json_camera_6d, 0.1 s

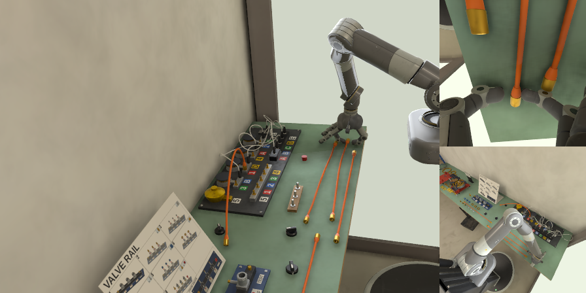R 614 -17 2092, 13 78 61, -91 -14 38, 27, tips 0 -26 158, 30 124 158, 0 24 160, -30 125 157. Base. Camera 1019, -12 -88 -46
{"arm": {"position": [0.614, -0.017, 2.092], "rotation": [-0.383, 0.608, -0.695, -0.915, -0.145, 0.378], "gripper": 0.027, "thumb": [0.000, -0.026, 0.158], "index": [0.030, 0.124, 0.158], "middle": [0.000, 0.024, 0.160], "ring": [-0.030, 0.125, 0.157]}, "base": [0.000, 0.000, 0.000]}

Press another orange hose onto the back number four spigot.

{"arm": {"position": [0.612, -0.016, 2.093], "rotation": [-0.386, 0.608, -0.694, -0.914, -0.147, 0.379], "gripper": 0.019, "thumb": [0.000, -0.022, 0.158], "index": [0.030, 0.125, 0.156], "middle": [0.000, 0.019, 0.160], "ring": [-0.030, 0.125, 0.157]}, "base": [0.000, 0.000, 0.000]}
